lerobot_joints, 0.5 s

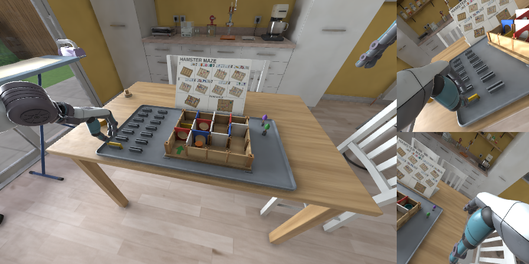R joints 128 67 -57 113 -102 95 -138, 693 -350 367, 0 0 -100, 100 0 0, 119, tips 21 -14 152, 30 130 154, 6 130 155. L joints 125 97 -93 130 63 -55 41, 591 464 82, 3 0 -100, -100 0 -3, 14, tips 21 -41 153, 30 -76 155, 6 -76 155. Torso joints 271. Base. Head 12 42. Camera 262 17 476, 73 15 -67, 21 -98 0
{"right_j1.pos": 127.9, "right_j2.pos": 66.9, "right_j3.pos": -56.6, "right_j4.pos": 113.4, "right_j5.pos": -102.3, "right_j6.pos": 95.1, "right_j7.pos": -138.1, "right_grip.pos": 100, "right_thumb_x.pos": 21.3, "right_thumb_y.pos": -13.6, "right_thumb_z.pos": 151.9, "right_index_x.pos": 29.9, "right_index_y.pos": 129.6, "right_index_z.pos": 153.6, "right_middle_x.pos": 5.7, "right_middle_y.pos": 130.3, "right_middle_z.pos": 154.5, "left_j1.pos": 125.4, "left_j2.pos": 97.3, "left_j3.pos": -92.9, "left_j4.pos": 129.6, "left_j5.pos": 63.2, "left_j6.pos": -54.8, "left_j7.pos": 40.9, "left_grip.pos": 12, "left_thumb_x.pos": 20.9, "left_thumb_y.pos": -40.7, "left_thumb_z.pos": 153.4, "left_index_x.pos": 29.5, "left_index_y.pos": -75.6, "left_index_z.pos": 154.6, "left_middle_x.pos": 5.6, "left_middle_y.pos": -75.7, "left_middle_z.pos": 154.9, "t1.pos": 271.1, "forward.pos": 0.0, "left.pos": 0.0, "turn_left.pos": 0.0, "pan.pos": 12.0, "tilt.pos": 42.1}

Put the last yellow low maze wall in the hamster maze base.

{"right_j1.pos": 127.9, "right_j2.pos": 66.9, "right_j3.pos": -56.6, "right_j4.pos": 113.4, "right_j5.pos": -102.3, "right_j6.pos": 95.1, "right_j7.pos": -138.1, "right_grip.pos": 100, "right_thumb_x.pos": 21.2, "right_thumb_y.pos": -13.5, "right_thumb_z.pos": 151.9, "right_index_x.pos": 30.0, "right_index_y.pos": 129.5, "right_index_z.pos": 153.6, "right_middle_x.pos": 5.7, "right_middle_y.pos": 130.2, "right_middle_z.pos": 154.5, "left_j1.pos": 121.8, "left_j2.pos": 96.7, "left_j3.pos": -95.3, "left_j4.pos": 129.0, "left_j5.pos": 57.9, "left_j6.pos": -50.5, "left_j7.pos": 44.0, "left_grip.pos": 5, "left_thumb_x.pos": 20.9, "left_thumb_y.pos": -44.0, "left_thumb_z.pos": 153.4, "left_index_x.pos": 29.5, "left_index_y.pos": -72.3, "left_index_z.pos": 154.6, "left_middle_x.pos": 5.5, "left_middle_y.pos": -72.4, "left_middle_z.pos": 154.9, "t1.pos": 271.1, "forward.pos": 0.1, "left.pos": 0.1, "turn_left.pos": 0.0, "pan.pos": 12.0, "tilt.pos": 42.1}
